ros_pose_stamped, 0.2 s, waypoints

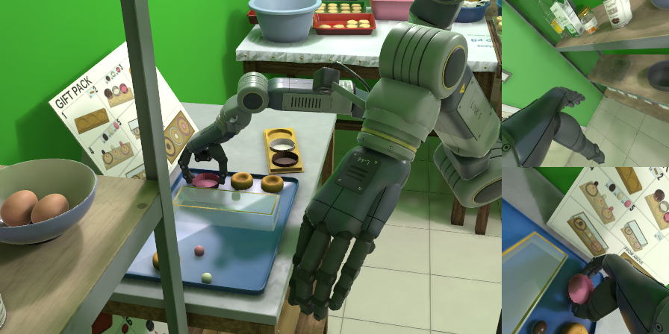R 488 -476 28, 0 0 -100, 78 -62 0, 57, tips 15 11 124, 24 83 125, 6 83 125, -10 40 64, -21 39 57. L 593 207 303, 0 0 -100, -94 -34 0, 96, tips 15 12 123, 21 -106 124, 4 -106 125, -13 -107 122, -28 -104 102. Base. Camera 881 632 726, -36 -79 -50, -90 43 -4
right_pose: {position: {x: 0.4885, y: -0.4764, z: 0.0279}, orientation: {x: 0.900, y: 0.435, z: 0.000, w: 0.000}}
right_gripper: {position: 0.0572}
right_thumb: {thumb_x: 0.0153, thumb_y: 0.0112, thumb_z: 0.1244}
right_index: {index_x: 0.0236, index_y: 0.0835, index_z: 0.1254}
right_middle: {middle_x: 0.0061, middle_y: 0.0833, middle_z: 0.1253}
right_ring: {ring_x: -0.0096, ring_y: 0.0400, ring_z: 0.0640}
right_little: {little_x: -0.0211, little_y: 0.0390, little_z: 0.0570}
left_pose: {position: {x: 0.5931, y: 0.2075, z: 0.3028}, orientation: {x: -0.818, y: 0.575, z: 0.002, w: 0.000}}
left_gripper: {position: 0.0960}
left_thumb: {thumb_x: 0.0151, thumb_y: 0.0120, thumb_z: 0.1231}
left_index: {index_x: 0.0211, index_y: -0.1057, index_z: 0.1242}
left_middle: {middle_x: 0.0040, middle_y: -0.1062, middle_z: 0.1253}
left_ring: {ring_x: -0.0125, ring_y: -0.1069, ring_z: 0.1215}
left_little: {little_x: -0.0281, little_y: -0.1044, little_z: 0.1022}
base: {forward: 0.0000, left: 0.0000, turn_left: 0.000}

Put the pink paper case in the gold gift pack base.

right_pose: {position: {x: 0.4883, y: -0.4766, z: 0.0288}, orientation: {x: 0.900, y: 0.435, z: 0.000, w: 0.000}}
right_gripper: {position: 0.0415}
right_thumb: {thumb_x: 0.0152, thumb_y: 0.0229, thumb_z: 0.1234}
right_index: {index_x: 0.0231, index_y: 0.0769, index_z: 0.1254}
right_middle: {middle_x: 0.0060, middle_y: 0.0753, middle_z: 0.1243}
right_ring: {ring_x: -0.0096, ring_y: 0.0400, ring_z: 0.0611}
right_little: {little_x: -0.0204, little_y: 0.0400, little_z: 0.0551}
left_pose: {position: {x: 0.5929, y: 0.2075, z: 0.3029}, orientation: {x: -0.818, y: 0.575, z: 0.002, w: 0.000}}
base: {forward: 0.0001, left: 0.0000, turn_left: 0.000}
